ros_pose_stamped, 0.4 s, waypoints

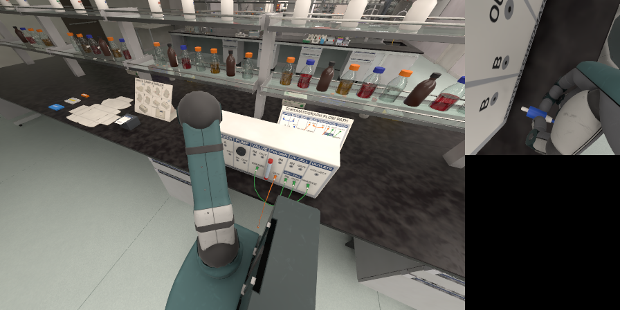R 355 -419 905, 72 -48 -50, -55 5 -83, 1, tips 18 35 106, 19 57 108, 7 46 63. Base. Head -66 46. Camera -27 99 1590, 29 -64 -72, -91 -41 0
pose: {position: {x: 0.3553, y: -0.4193, z: 0.9051}, orientation: {x: -0.507, y: 0.703, z: -0.468, w: 0.175}}
gripper: {position: 0.0011}
thumb: {thumb_x: 0.0179, thumb_y: 0.0351, thumb_z: 0.1062}
index: {index_x: 0.0193, index_y: 0.0569, index_z: 0.1078}
middle: {middle_x: 0.0067, middle_y: 0.0455, middle_z: 0.0627}
base: {forward: 0.0000, left: 0.0000, turn_left: 0.000}
head: {pan: -1.149, tilt: 0.798}

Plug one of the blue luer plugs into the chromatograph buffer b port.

pose: {position: {x: 0.3563, y: -0.4364, z: 0.9031}, orientation: {x: -0.507, y: 0.703, z: -0.468, w: 0.173}}
gripper: {position: 0.0000}
thumb: {thumb_x: 0.0199, thumb_y: 0.0431, thumb_z: 0.1022}
index: {index_x: 0.0204, index_y: 0.0489, index_z: 0.1029}
middle: {middle_x: 0.0067, middle_y: 0.0447, middle_z: 0.0623}
base: {forward: -0.0004, left: 0.0000, turn_left: 0.000}
head: {pan: -1.147, tilt: 0.798}
